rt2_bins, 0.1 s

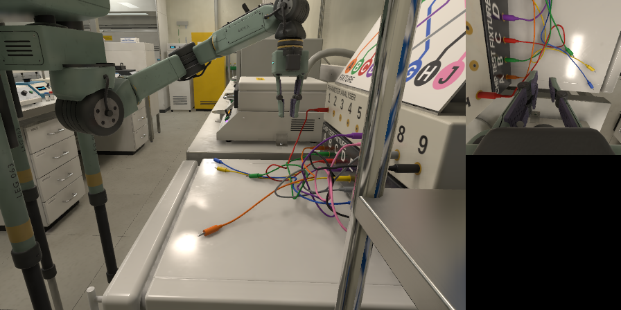R 689 144 173, 2 -11 -99, -99 -16 0, 21. Base. Camera 638 -609 309, -12 94 -33, 99 13 0

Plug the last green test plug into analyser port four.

0 124 125 124 126 128 98 211 128 128 128
